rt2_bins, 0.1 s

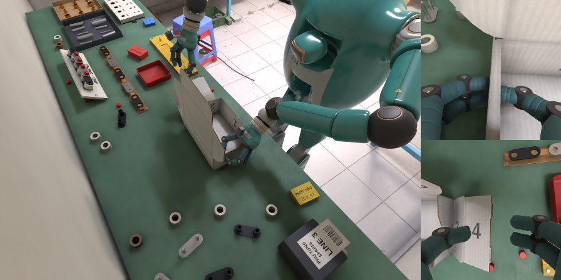R 523 -256 148, 42 11 -90, -1 -99 -13, 45, tips 0 -32 129, 12 30 131, -12 30 131. L 571 99 35, 79 -3 -61, -5 -100 -3, 4, tips 0 14 129, 12 -7 131, -12 -7 130. Base. Camera 842 424 751, -32 -48 -82, -83 56 -1

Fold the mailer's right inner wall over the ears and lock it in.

0 135 141 130 126 122 126 164 128 128 128 128 128 128 128 128 128 128 128 128 128 128 128 255 128 128 128 128 128 128 128 128 128 128 128 128
